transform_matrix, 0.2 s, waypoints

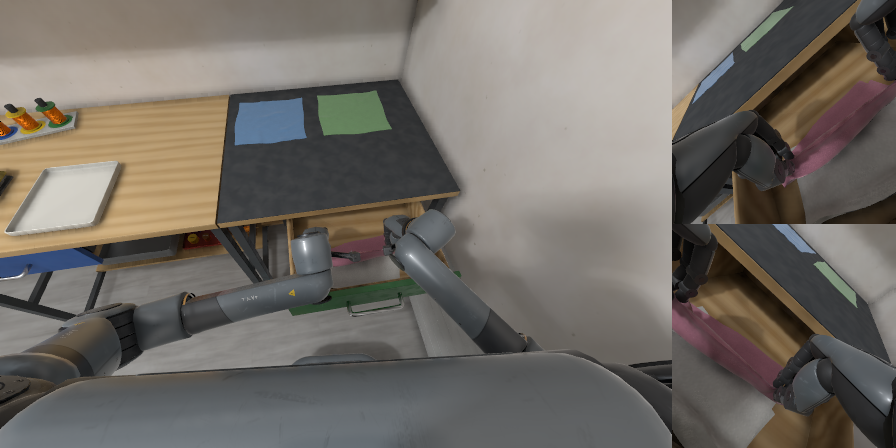R 455 -178 745, -10 -3 -100, 97 20 -10, 0, tips 16 35 123, 24 48 124, 6 46 123, -14 43 56. L 431 19 745, -8 -1 -100, -100 -4 8, 0, tips 18 -39 122, 24 -53 125, 6 -45 123, -14 -43 56. Base. Head -3 57. Camera 120 -3 1389, 54 -3 -84, -5 -100 0
right matrix: -0.201 0.975 -0.095 0.455 0.980 0.199 -0.027 -0.178 -0.007 -0.099 -0.995 0.745; gripper: 0.000; thumb: 0.016 0.035 0.123; index: 0.024 0.048 0.124; middle: 0.006 0.046 0.123; ring: -0.014 0.043 0.056
left matrix: 0.042 -0.996 -0.082 0.431 -0.999 -0.042 -0.006 0.019 0.003 0.083 -0.997 0.745; gripper: 0.000; thumb: 0.018 -0.039 0.122; index: 0.024 -0.053 0.125; middle: 0.006 -0.045 0.123; ring: -0.014 -0.043 0.056
base: 0.000 0.000 0.000
head: -0.051 1.000

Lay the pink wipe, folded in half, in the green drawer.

right matrix: -0.201 0.973 -0.115 0.451 0.980 0.199 -0.030 -0.179 -0.006 -0.119 -0.993 0.741; thumb: 0.021 0.065 0.110; index: 0.023 0.031 0.116; middle: 0.006 0.034 0.116; ring: -0.013 0.042 0.056
left matrix: 0.042 -0.993 -0.109 0.427 -0.999 -0.042 -0.005 0.019 0.000 0.109 -0.994 0.741; thumb: 0.020 -0.064 0.110; index: 0.023 -0.038 0.118; middle: 0.006 -0.033 0.115; ring: -0.013 -0.042 0.056
